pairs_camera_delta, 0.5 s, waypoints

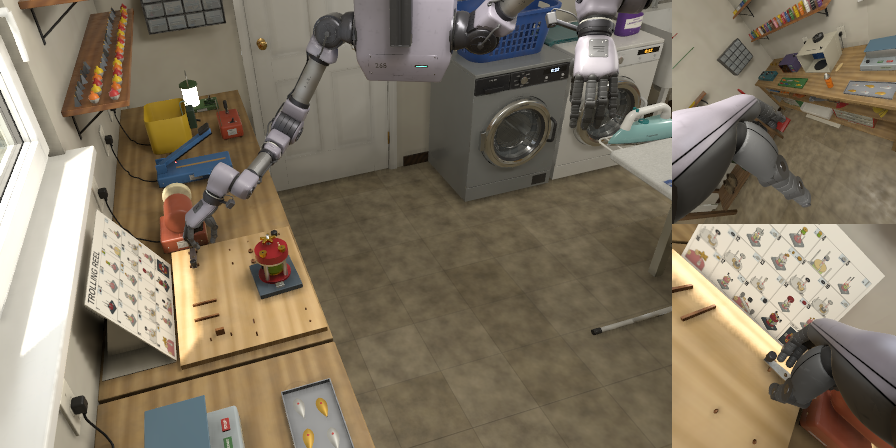R -411 56 1714, 7 81 58, -90 30 -31, 34, tips 16 23 124, 23 72 125, 5 72 125, -11 40 66, -27 37 59. L 480 -228 1093, 7 81 59, 24 -58 77, 96, tips 15 12 123, 26 -105 124, 5 -106 125, -16 -106 122, -40 -102 103. Base. Camera 1127, -7 -81 -59

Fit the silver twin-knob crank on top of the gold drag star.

R: position x=-54 y=+20 z=+39 rotation rx=+0.7 ry=+7.1 rz=+5.1 grip=+1 thumb thumb_x=-1 thumb_y=-1 thumb_z=+0 index index_x=+0 index_y=+0 index_z=+1 middle middle_x=+0 middle_y=-1 middle_z=+1 ring ring_x=+0 ring_y=+0 ring_z=+1 little little_x=+0 little_y=+1 little_z=+0 | L: position x=+0 y=+0 z=+0
